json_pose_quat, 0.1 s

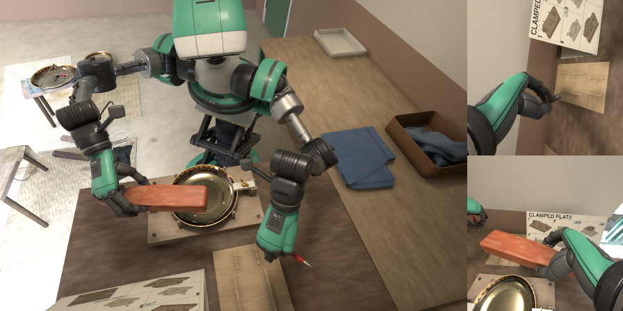R 639 79 287, -20 51 -84, 93 37 0, 44, tips 15 16 125, 24 77 125, 6 75 125, -10 43 56, -22 42 51. L 589 403 228, -12 32 -94, -98 14 17, 8, tips 15 -34 124, 24 -56 125, 7 -58 125, -10 -43 56, -22 -41 51. Base. Camera 792 369 796, -56 -23 -80, -41 91 2
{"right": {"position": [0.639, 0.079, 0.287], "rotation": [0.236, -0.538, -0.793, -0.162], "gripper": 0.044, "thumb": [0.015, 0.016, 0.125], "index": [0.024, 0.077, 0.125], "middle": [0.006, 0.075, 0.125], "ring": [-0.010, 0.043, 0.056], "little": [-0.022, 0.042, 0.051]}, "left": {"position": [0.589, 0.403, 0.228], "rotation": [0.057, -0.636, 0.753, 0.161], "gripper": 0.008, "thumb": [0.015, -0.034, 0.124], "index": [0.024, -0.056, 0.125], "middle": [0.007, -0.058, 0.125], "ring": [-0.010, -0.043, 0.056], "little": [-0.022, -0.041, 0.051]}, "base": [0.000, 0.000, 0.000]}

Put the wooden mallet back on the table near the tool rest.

{"right": {"position": [0.639, 0.079, 0.288], "rotation": [0.237, -0.538, -0.792, -0.164], "gripper": 0.030, "thumb": [0.019, 0.051, 0.114], "index": [0.022, 0.059, 0.121], "middle": [0.005, 0.059, 0.120], "ring": [-0.011, 0.043, 0.056], "little": [-0.021, 0.042, 0.051]}, "left": {"position": [0.583, 0.396, 0.215], "rotation": [0.042, -0.517, 0.822, 0.236], "gripper": 0.000, "thumb": [0.017, -0.050, 0.119], "index": [0.022, -0.047, 0.122], "middle": [0.006, -0.052, 0.122], "ring": [-0.011, -0.043, 0.056]}}
